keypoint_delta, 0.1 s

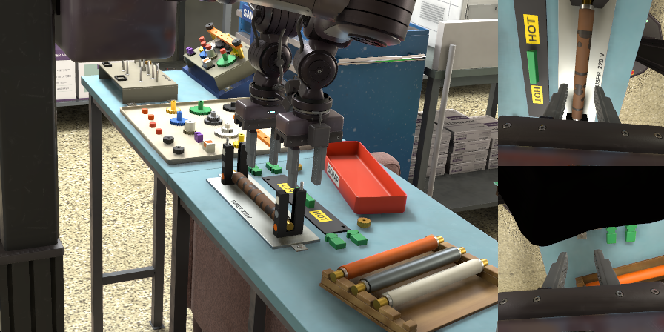R 133 568 1360, 0 100 0, 91 0 41, 38. L 63 597 1517, 0 100 1, -91 0 -41, 38. Base. Camera 706, 2 37 93, 100 -6 0

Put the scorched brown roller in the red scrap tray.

R500500501501500500501500500 L500545499501499499501499499 B500500500
